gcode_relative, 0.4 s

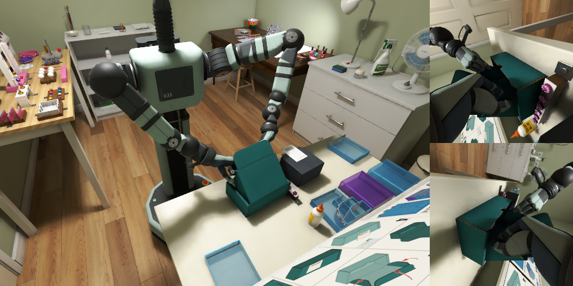R 516 75 84, 78 16 -61, -19 98 1, 0, tips 12 33 104, 14 44 105, 6 37 53, -8 36 47. L 491 229 87, 80 9 -59, -11 99 0, 0, tips 13 -31 104, 14 -47 105, 5 -37 54, -8 -35 47. Base. Camera 946 -196 670, -71 31 -63, 41 91 0

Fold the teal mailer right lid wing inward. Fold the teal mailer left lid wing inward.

T2 G91 G1 X0.0 Y0.0 Z0.0 A0.0 B0.0 C0.0 S16.2
T2 M100 (thumb) 0.0 10.1 -0.2
T2 M100 (index) -0.1 -7.0 -0.1
T2 M100 (middle) 0.0 -0.6 7.0
T2 M100 (ring) 0.1 1.4 6.7
